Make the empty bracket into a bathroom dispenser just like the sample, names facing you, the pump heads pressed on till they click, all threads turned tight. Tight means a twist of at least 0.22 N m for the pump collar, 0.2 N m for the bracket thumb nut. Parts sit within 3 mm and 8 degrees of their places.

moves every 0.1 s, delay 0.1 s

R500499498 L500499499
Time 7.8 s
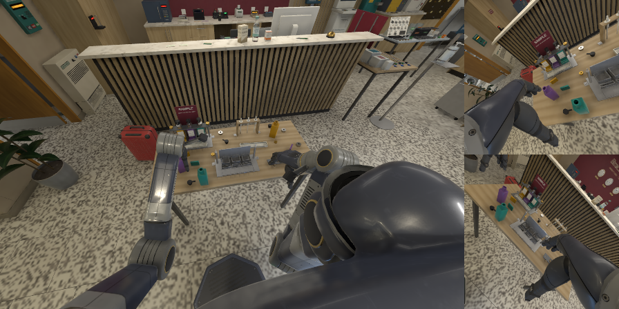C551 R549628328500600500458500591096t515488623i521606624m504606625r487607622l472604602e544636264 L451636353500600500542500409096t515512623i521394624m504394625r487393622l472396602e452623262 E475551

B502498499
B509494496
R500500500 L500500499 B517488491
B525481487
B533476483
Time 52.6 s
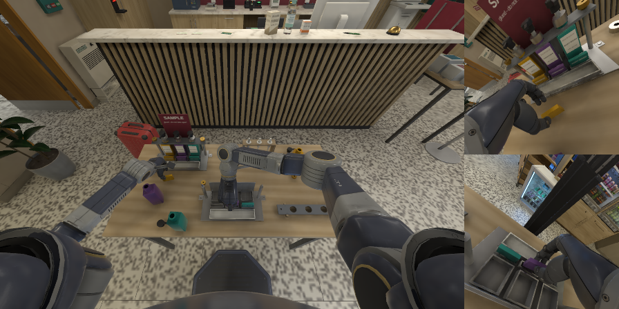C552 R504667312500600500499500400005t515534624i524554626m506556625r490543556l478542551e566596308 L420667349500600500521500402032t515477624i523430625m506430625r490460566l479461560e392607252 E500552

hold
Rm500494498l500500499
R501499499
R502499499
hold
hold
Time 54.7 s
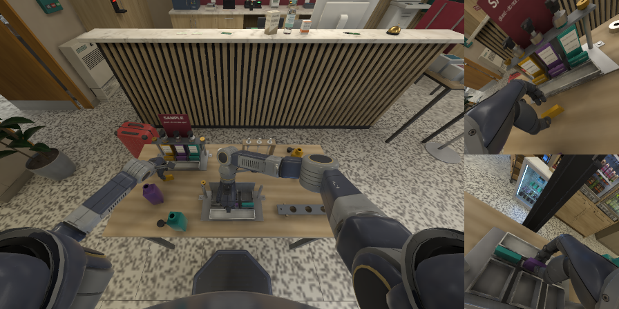C552 R503671312503600498490499401005t515535624i524554626m507556626r490543556l478542551e565598307 L420667349500600500521500402032t515477624i523430625m506430625r490460566l479461560e392607252 E500552

R502501501498500501500
hold
hold
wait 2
R501500500
R502500500
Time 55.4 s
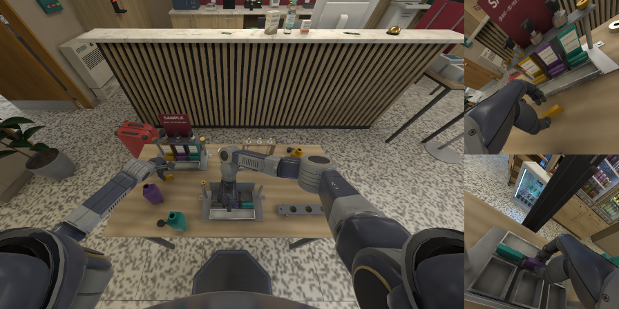C552 R503671312502600496490497401005t515535624i524554626m507556626r490543556l478542551e564599307 L420667349500600500521500402032t515477624i523430625m506430625r490460566l479461560e392607252 E500552

hold
hold
Rt503511496i498493497m499495497
R501499500t501504499i499498499m500498499
Rt500499500i500501500m500501500
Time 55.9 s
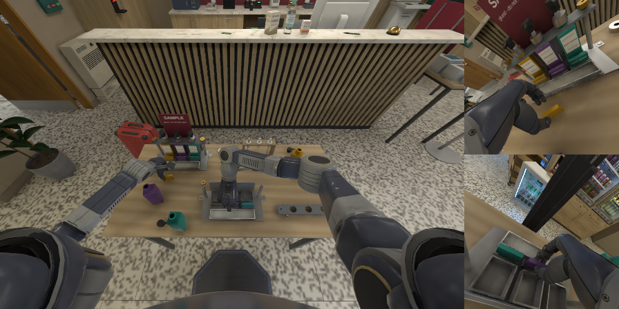C552 R503671313502600496490497401006t515534624i524554626m506556625r490543556l478542551e564599307 L420667349500600500521500402032t515477624i523430625m506430625r490460566l479461560e392607252 E500552

R501497499t500498500i500502500m500502500
R501490499t500497500i500503500m500504500e504493503
R501483499501500501500t500496500i500504500m500505500e507491504
R501483498502500502500t500493500i500511500m500508500r500500503l500499503e509493502
R501487498503500502500t500497500i500509500r500499504
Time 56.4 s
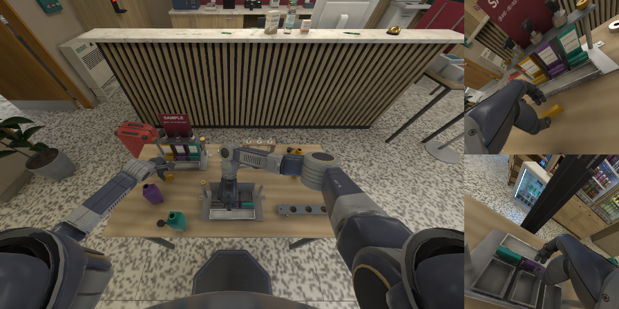C552 R503666312501600498490498401017t515529625i524560626m507562626r490543557l478541551e567596308 L420667349500600500521500402032t515477624i523430625m506430625r490460566l479461560e392607252 E500552

R501492499i500506499r500498507l501498506
R501495499m500501500r500499504l501499503
Rt500501500r500501504
Rr500500502l500500502
Rr500500502l500500503
Rl500500502
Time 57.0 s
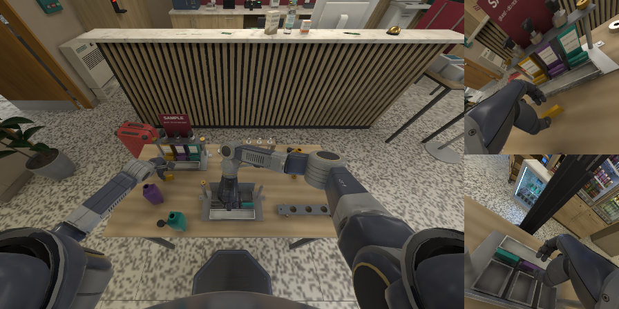C552 R504664312500600500490500401023t515528624i524566625m506566626r490541564l478540557e569595308 L420667349500600500521500402032t515477624i523430625m506430625r490460566l479461560e392607252 E500552

Rr500499501l500500502
Rr500499501
R500499499l501500501
Rr500500501
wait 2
R501500498 L501507499500499500500t500494500i500504500m500504500
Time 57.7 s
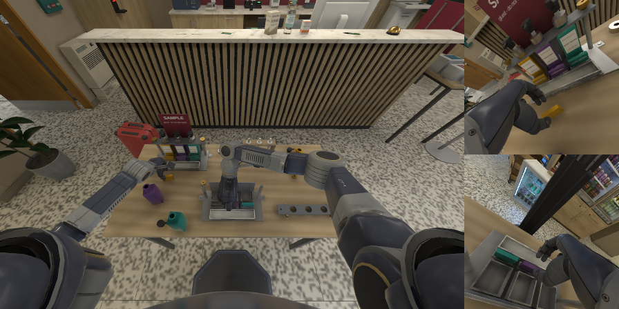C552 R503663312500600500490500401023t515528624i524566625m506566626r490540566l479540560e569595308 L420667349500600500521500402032t515477624i523430625m506430625r490460566l479461560e392607252 E500552

L501514499500498500500
L502514498i500504500m500504500
L501511499t500495500i500504500m500504500
L501507499i500504500m500504500
L501503499t500496500i500504500m500504500
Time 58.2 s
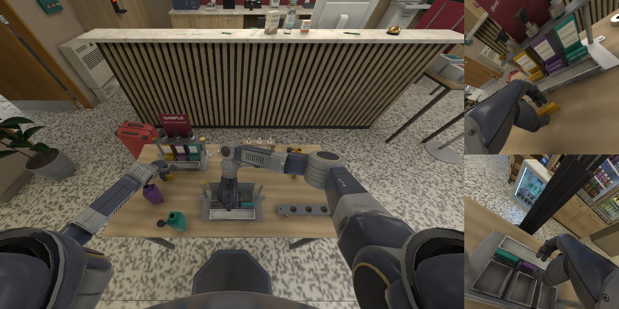C552 R503664312500600500490500401023t515528624i524566625m506566626r490540566l479540560e569595308 L421673349500600500522500403020t515470624i523435625m506435625r490460566l479461560e395610252 E500552

Lt500496500i500504500m500504500
Lt500496500i500504500m500504500
L501499499t500496500i500505500m500504500
Lt500495500i500505500m500504500
Lt500497500i500505500m500504500
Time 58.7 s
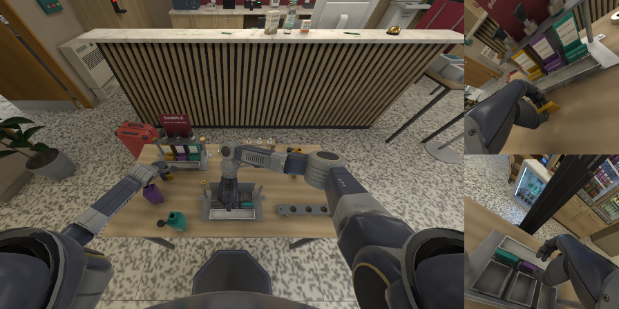C552 R503664312500600500490500401023t515528624i524566625m506566626r490540566l479540560e569595308 L421674349500600500522500403008t515465625i524441625m506441625r490460566l479461560e395610252 E500552

Lt500499500i500501500m501500500
Lt501493498i499503499m500502499r500500499l500500499
Lt501487496i499505498m500504498r500500497l500500497
Lt502484494i499507497m499506497l501500497
Lr500500497
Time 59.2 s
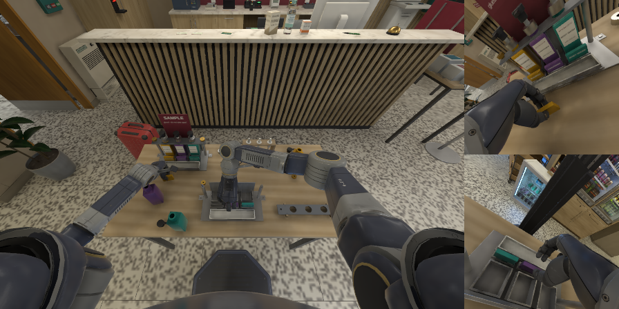C552 R503664312500600500490500401023t515528624i524566625m506566626r490540566l479540560e569595308 L421674349500600500522500403006t515463625i524443626m507442625r490460564l479461558e395610252 E500552

Lt502485495i498508497m499508497r500500497l501499497
Lr500500497
Lr500500497
L502499499m500507497r500500497l500500498
hold
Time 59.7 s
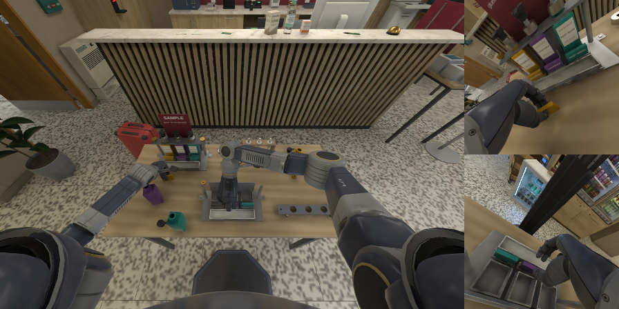C552 R503664312500600500490500401023t515528624i524566625m506566626r490540566l479540560e569595308 L421674349500600500522500403005t515463625i523443625m506443625r490460560l479460555e395611252 E500552

Lr500499497l500500498
hold
hold
R504487501500504501500t500492500i500508500m500508500 L501486499r499499499l500499499
R508473504500509501500t500487500i500513500m500513500 L501470499e490488503
R517466510500520500500 L501454499e486482505
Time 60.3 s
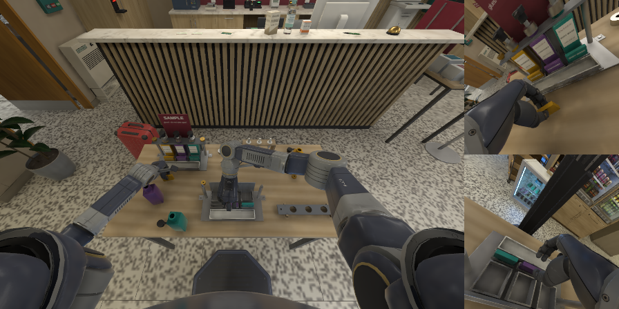C552 R504660313500600500485500401030t515525625i524570625m506570626r490540566l479540560e573594307 L421670349500600500522500403005t515463625i523443625m507443625r490459557l479460552e393608252 E500552

R525466516500531500500 L501444499r500499499l500499499e485479507
R529470519500537500500e548494482 L503440498500502500500e484474509
R530476520500539500500e546497477 L507442496500507500500e484472508
R531481520500540500500e542500473 L515456491500521500500e484472501
R531484520500540500500e538501471 L523472487499534500500
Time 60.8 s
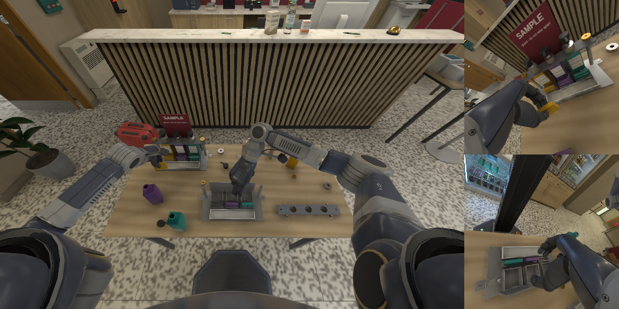C552 R518644323500600500429500429048t515515624i524579625m506579626r490540566l479540560e597592297 L423640348500600501513501401005t515463625i523443625m507443625r490458556l478458551e384594254 E500552

R530486520500540500500e533501470 L526482485500539500500
R530488520500539500500e528502469 L528488484500541500500
R530490520500539500500e525501469 L527492484500541500500
R530491521500540500500e522500471 L527494485500541499500e500496509
R530492521500540500500e518499473 L527496485500541499500
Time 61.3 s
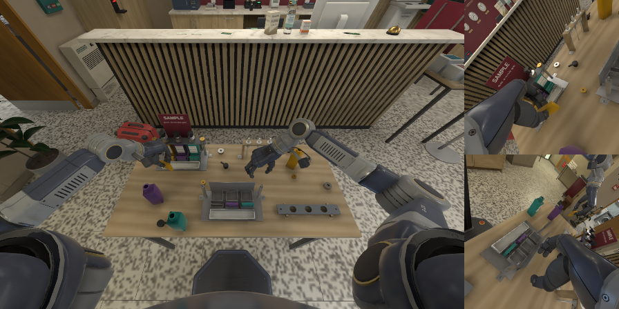C552 R535637335500600500400500498049t515515624i524579625m506579626r490540566l479540560e613592279 L437632340499600500442499418005t515463625i523443625m507443625r490458556l478458551e380585254 E500552

R530493520500540500500e515498475 L528497485500541499500
R530494520500540500500e513498478 L528498485500541500500
R530495520500539500500e510498483 L528499485500541500500
R530495520500539500500e507498487 L527500485499541500500
R530496520500540500500e504499491 L527501485499541500500
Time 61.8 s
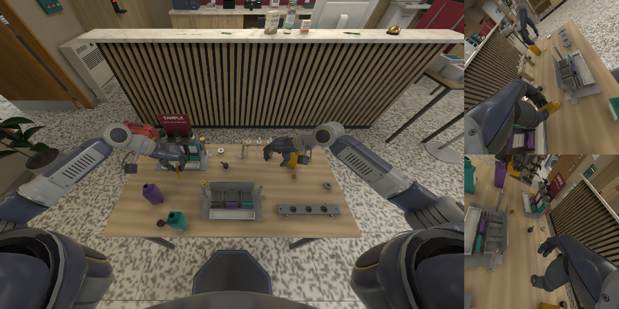C552 R552634346500600500427500568049t515515624i524579625m506579626r490540566l479540560e619591268 L452631332499600500401499484005t515463625i523443625m507443625r490458556l478458551e384584269 E500552

R529497520500540500500e500501498 L527502484500540500500
R529499520500540500500e497504503 L527503484500540499500
R530500520500540500500e494506508 L527504484500541500500
R530501520500540499500e491506514 L527505484500541500500
R529503520500540499500e488505519 L527507484500540500500
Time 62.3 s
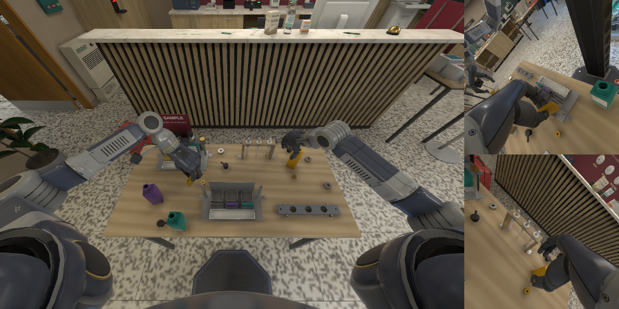C552 R568633358499600500494500600049t515515624i524579625m506579626r490540566l479540560e617593270 L467633323500600500419500559005t515463625i523443625m507443625r490458556l478458551e396583290 E500552

R529505520500541499500e486504523 L527508485500540500500
R529509520500541499500e483504526 L527511484500540500500
R528513519500538500500e481503527 L526516484500539500500
R520516513499528500500 L523527486500534500500
R511516507499517499500 L518538489500527500500
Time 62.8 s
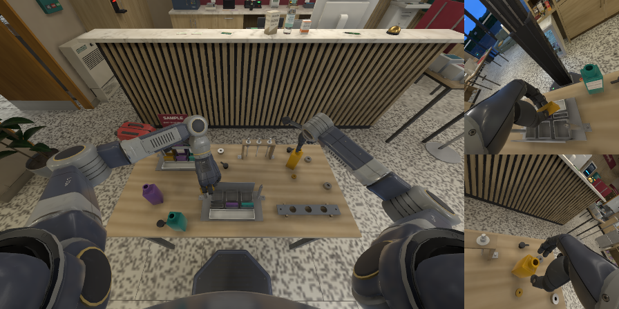C552 R584638369499600501563500578049t515515624i524579625m506579626r490540566l479540560e609595281 L482640315500600500482500598005t515463625i523443625m507443625r490458556l478458551e417584307 E500552

R504510502500508499500 L510548493500515500500
R500504500 L502551497e515520498
R499501499 L498541499
L498526499501500500500
L499513499
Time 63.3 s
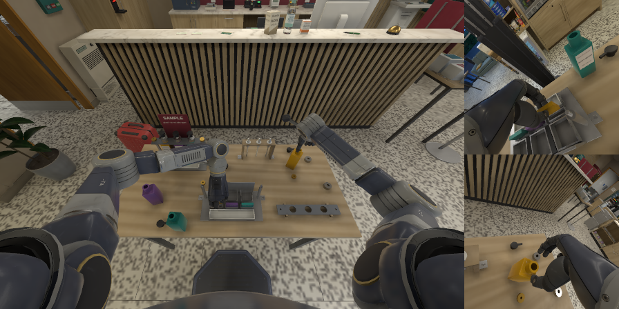C552 R586642371500600500571500571049t515515624i524579625m506579626r490540566l479540560e608596283 L486664313500600500501500600005t515463625i523443625m507443625r490458556l478458551e426593306 E500552

L500505500
R500499499500501500500 L500501499
hold
R499499499500500500500
hold
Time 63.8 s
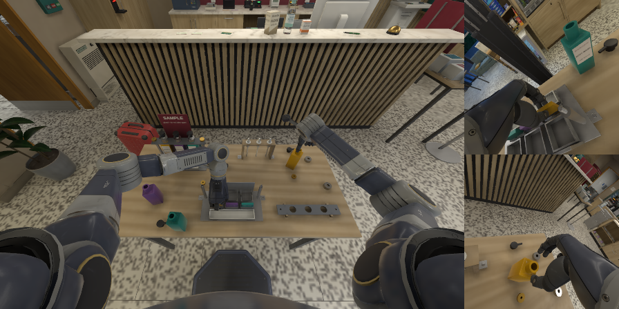C552 R586642371500600500571500570049t515515624i524579625m506579626r490540566l479540560e607596283 L486667313500600500501500600005t515463625i523443625m507443625r490458556l478458551e426594306 E500552

Lt501485495i499507498m499508496r500499500
hold
R499499498
R498499498 L498500499
R498499499
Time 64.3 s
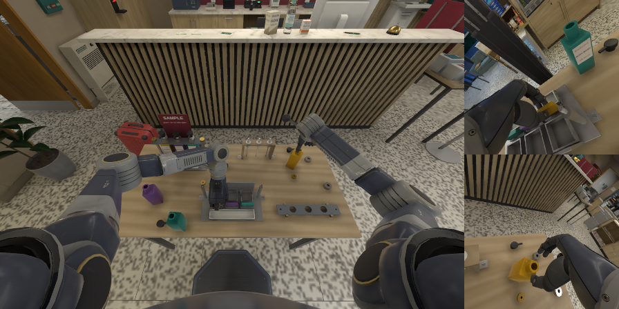C552 R586642371500600500571500570049t515515624i524579625m506579626r490540566l479540560e607596283 L485667313500600500501500600005t515463625i523443626m506443625r490457556l478458551e426594306 E500552

L499499499
hold
hold
L500502497506499502500
L500505495511499503500
L500505495511499502500
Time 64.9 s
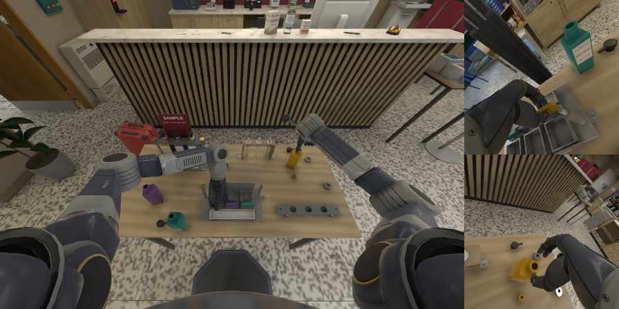C552 R586642371500600500571500570049t515515624i524579625m506579626r490540566l479540560e607596283 L485667312498600506500494600005t515463625i523443626m506443625r490457556l478458551e424594306 E500552

L500504495508500501500e496497500
L501502495504500500500
L502501496
L502501496
L502501496
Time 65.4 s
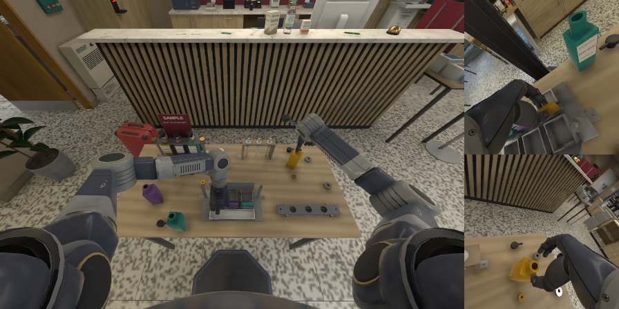C552 R586642371500600500571500570049t515515624i524579625m506579626r490540566l479540560e607596283 L486669311496599516500484599005t515463625i523443626m506443625r490457556l478458551e424593306 E500552

L501501498497500499500
L500501502493500498500
L498502505490500497500
L497504506489500497500
L497504505491500497500
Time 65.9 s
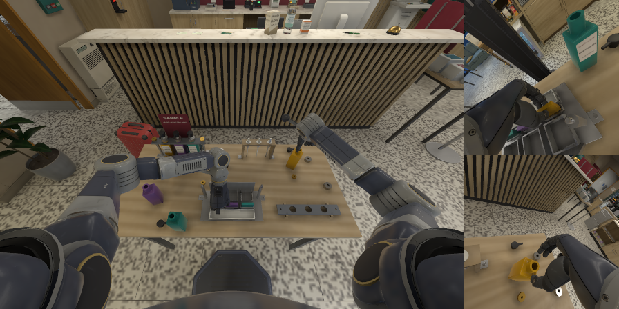C552 R586642371500600500571500570049t515515624i524579625m506579626r490540566l479540560e607596283 L486670312499600504499496600005t515463625i524443626m506443625r490457556l478458551e426595305 E500552

L498503503494500498500
L499501501
hold
hold
Lt500492498i500504499m500504498
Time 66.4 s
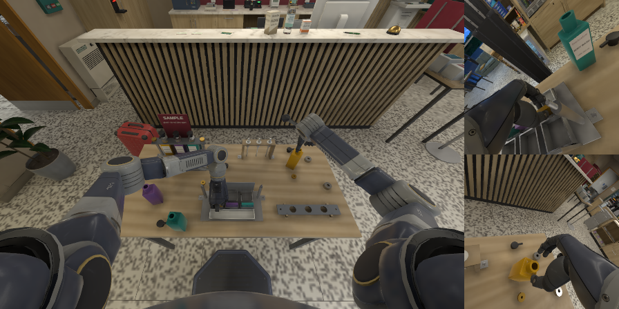C552 R586642371500600500571500570049t515515624i524579625m506579626r490540566l479540560e607596283 L486671313502600497499503600005t515463625i524443626m506443625r490457556l478458551e427596305 E500552

L499499499t501500500i500501500m500501500
L499498499t500501500i500498500m500498500
L499497499t500502500i499497500m500497500
L499490499t500503500i500496500m500496500
L499484499501500501500t500508500i500493500m500493500r500501502l500501501e497490504
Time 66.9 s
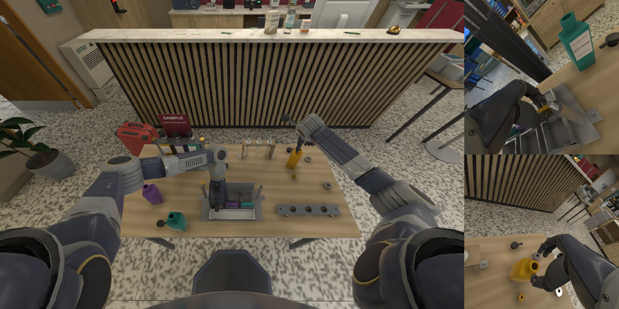C552 R586642371500600500571500570049t515515624i524579625m506579626r490540566l479540560e607596283 L486669313501600497499503600011t515466625i523440626m506440625r490457556l478458551e426596305 E500552

L500484499502500501500t500506500m500495500r500503503l501503503
L500487499502500501500r500502506l501502505
L499491499r500501504
L499495499501500500500r500500503
Lr500500502l500499503
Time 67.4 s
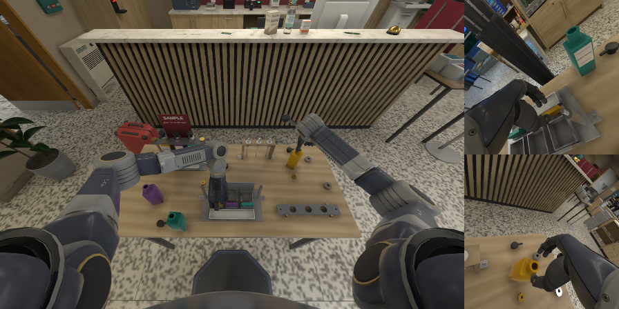C552 R586642371500600500571500570049t515515624i524579625m506579626r490540566l479540560e607596283 L486664313500600500499500600022t515472625i524434626m506435625r490460562l479461556e425592306 E500552

Lr500500502l500500504
Lr500500502l500500503
Lr500500502
R499500499t500505500i500496500m500495500 Lr500500502
R499508498t500506500i500495500m500494500
R498515498
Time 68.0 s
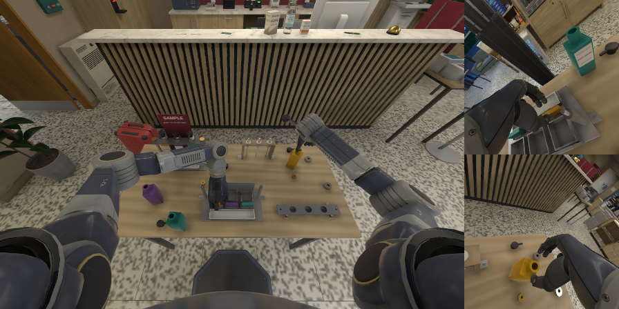C552 R586643371500600500571500570044t515517624i524577625m506576626r490540566l479540560e607597283 L486664313500600500499500600022t515472625i524434626m506435625r490460565l479461559e425592306 E500552

R498516498t500505500i500495500m500494500
R498513499t500504500i500495500m500494500
R499508499t500504500i500495500m500494500
R499504499t500504500i500495500m500494500
Rt500504500i500495500m500494500
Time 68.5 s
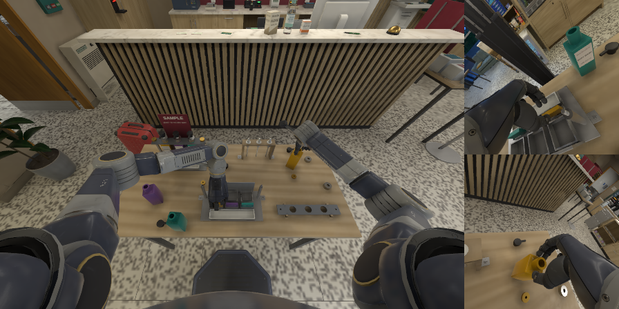C552 R585650370500600500571500570029t515524625i524569625m506567626r490540566l479540560e605600282 L486664313500600500499500600022t515472625i524434626m506435625r490460566l479461559e425592306 E500552

Rt500505500i500495500m500494500
Rt500505500i500495500m500494500
Rt500500499i500495500m500499499
Ri500495500
Ri500495500
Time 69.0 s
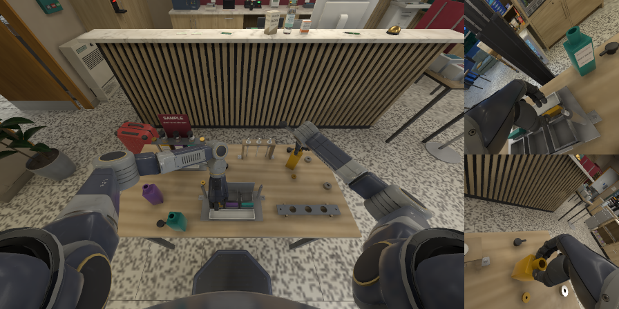C552 R585650370500600500571500570022t515526625i524562625m507563626r490540566l479540560e605600282 L486664313500600500499500600022t515472625i524434626m506435625r490460566l479461559e425592307 E500552

Rt500501500i499499500
Rt501510498i499497498m500495498r500500499l500500499
Rt501516497i499495498m499493498r500500497l500500497
Rt501516496i499494498m499493497
R499497498t501519495i498492498m499491497r500500497 L499498499t500503500i500498500m500497500
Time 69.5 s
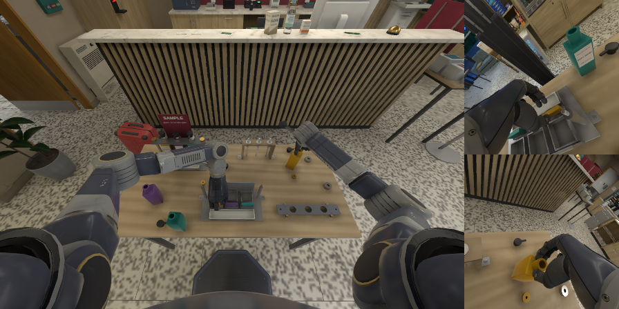C552 R585650370500600500571500570019t515527624i524560625m506562625r490540564l479540558e605600282 L486664313500600500499500600022t515472625i524434626m506435625r490460566l479461559e425592306 E500552

R497486497500497500500t501519494i498491497m500490496r500500497l501501498e505492502 L498488498t500511500i500489500m500489500
R493474496500492500500t501520494i498490497m500489496l501501498e509488501 L495477496500499500500t500513500i500488500m500487500
R482465491500481500500r500500497l501501498e513487495 L487467492500498500500t500510499
R471461485500470500500r500500497l500500498e516486490 L477461487500496500500i500496499m500496500
R465465482501464500500t501521493i499490496m499488495l500500498e516487487 L467463481500494500500
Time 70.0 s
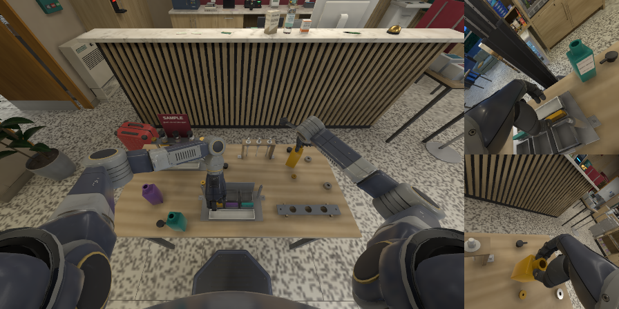C552 R580638368500600500555500584018t515528624i523560625m506562625r490540560l479541555e611594279 L481652311500600500497500600047t515484625i524422626m506422625r490460566l479461559e415587304 E500552

R463472481501461500500t502524492i498489495m499487494r500501497l500500498e513489488 L460469477500492500500
R463478481500460500500t502527491i498487495m499486494l500500498e511489491 L456476476500491500500
R463481482500460500500t503528490m500485493l500501498e508489495 L454483475499491500500
R462484482500459500500r499501499e505491498 L455491475499492500500e461484460
R463486482500459501500l500501499e503492502 L460499477499493501500e467479463
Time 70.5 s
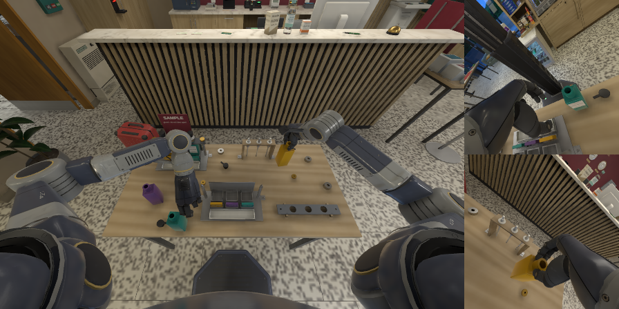C552 R560625358501600501483499599017t515528624i524559625m506561625r491541557l479541551e617588275 L459638299501600501481500598048t515485624i524422625m507422625r490460566l479461559e391581285 E500552

R463488482500460501500e499493507 L472506484499495501500e480489474
R463489482500460501500r500501499e495495512 L486510491500497500500e491499485
R463491483500460501500e491497517 L494508497
R463492483500460501500e487498522 L498504499
R463493482500460501500e483499525
